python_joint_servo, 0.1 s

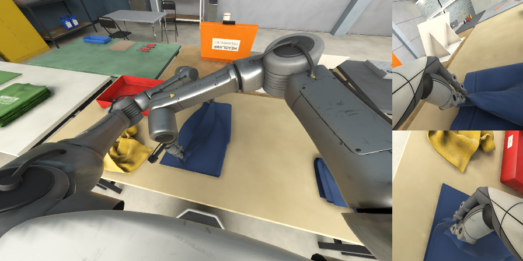R joints 101 7 -91 98 -102 73 -134, 370 141 79, 0 -52 -85, 45 77 -46, 0, tips 18 44 133, 23 60 136, 6 59 135, -11 54 131. L joints 57 31 -43 71 84 -53 -22, 782 66 70, 1 -28 -96, -54 80 -24, 0, tips 17 -43 135, 27 -54 136, 2 -54 136, -11 -49 131. Torso joints 714. Base. Head 13 52. Camera 130 19 585, 60 13 -79, 22 -98 0
right.servo_j([1.755, 0.129, -1.594, 1.716, -1.788, 1.266, -2.332])
right.gripper.move(0.000)
right.move_thumb(0.018, 0.044, 0.133)
right.move_index(0.023, 0.060, 0.136)
right.move_middle(0.006, 0.059, 0.135)
right.move_ring(-0.011, 0.054, 0.131)
left.servo_j([0.995, 0.544, -0.749, 1.245, 1.473, -0.920, -0.384])
left.gripper.move(0.000)
left.move_thumb(0.017, -0.043, 0.135)
left.move_index(0.027, -0.054, 0.136)
left.move_middle(0.002, -0.054, 0.136)
left.move_ring(-0.011, -0.049, 0.131)
torso.move(0.714)
base.move(0.000, 0.000, 0.000)
head.move(0.221, 0.902)

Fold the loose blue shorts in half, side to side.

right.servo_j([1.752, 0.076, -1.606, 1.651, -1.781, 1.276, -2.350])
right.move_thumb(0.021, 0.071, 0.119)
right.move_index(0.021, 0.040, 0.127)
right.move_middle(0.006, 0.049, 0.130)
right.move_ring(-0.011, 0.054, 0.132)
left.servo_j([0.974, 0.545, -0.724, 1.226, 1.508, -0.912, -0.427])
left.move_thumb(0.022, -0.076, 0.118)
left.move_index(0.020, -0.035, 0.127)
left.move_middle(0.005, -0.042, 0.130)
left.move_ring(-0.011, -0.051, 0.132)
head.move(0.219, 0.902)
